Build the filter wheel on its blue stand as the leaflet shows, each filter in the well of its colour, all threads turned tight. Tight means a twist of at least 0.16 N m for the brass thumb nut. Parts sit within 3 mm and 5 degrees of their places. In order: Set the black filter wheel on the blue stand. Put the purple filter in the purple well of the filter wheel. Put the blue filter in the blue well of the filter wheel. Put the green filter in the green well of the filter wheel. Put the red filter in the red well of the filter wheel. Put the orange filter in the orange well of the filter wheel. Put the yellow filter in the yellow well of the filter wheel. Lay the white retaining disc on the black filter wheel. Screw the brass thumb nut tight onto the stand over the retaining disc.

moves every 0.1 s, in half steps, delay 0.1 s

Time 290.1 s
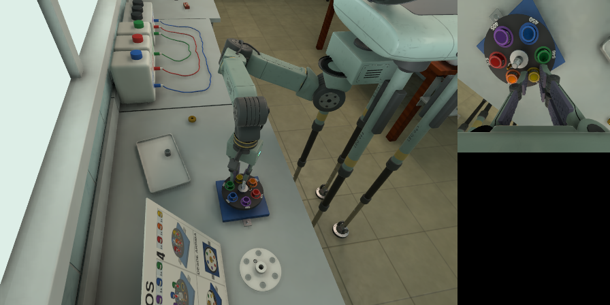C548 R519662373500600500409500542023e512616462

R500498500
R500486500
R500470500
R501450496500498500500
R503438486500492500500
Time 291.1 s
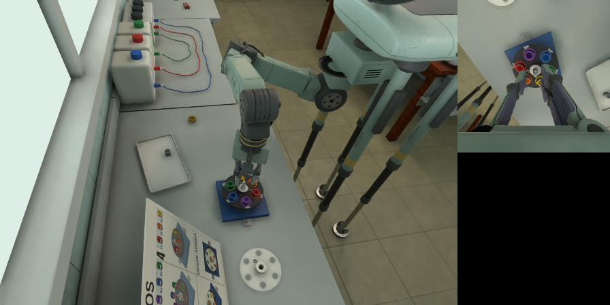C548 R522648358500600500401500512028e515611445

R523526390497438500500
R523534393497438500500
R523540396499440501500
R522544397499442501500
R519548408499448501500
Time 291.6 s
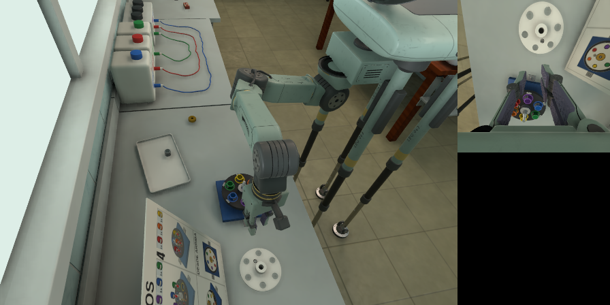C548 R529656326501600501413501451028e526618410

R515550429497458503500
R509548452496472501500
R503538475497486500500
R501528490
R499514499
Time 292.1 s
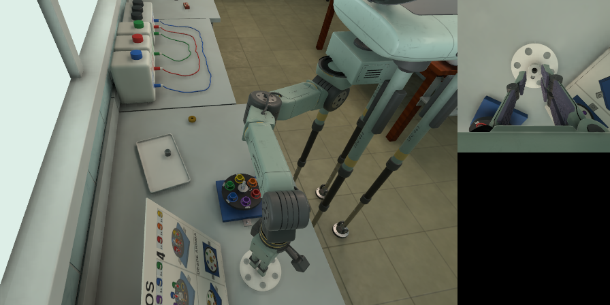C548 R533668312501600500430501428028e531624400

hold
hold
hold
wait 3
R500500500500500500510
hold
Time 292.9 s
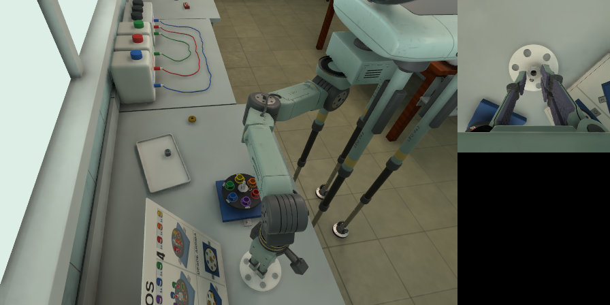C548 R532669312500600500430500428028e531624401

hold
hold
R501502501
R501508501
R499514501
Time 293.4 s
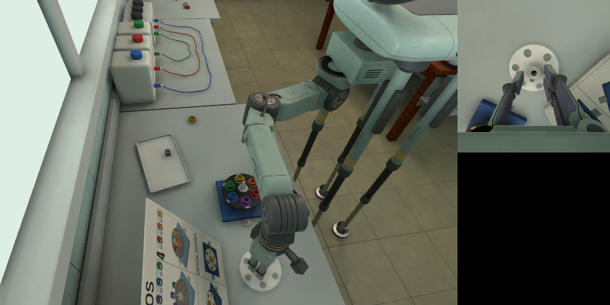C548 R532669312500600500430500428038e531624401

R499520501
R500520500
R500516500
R500508500
hold
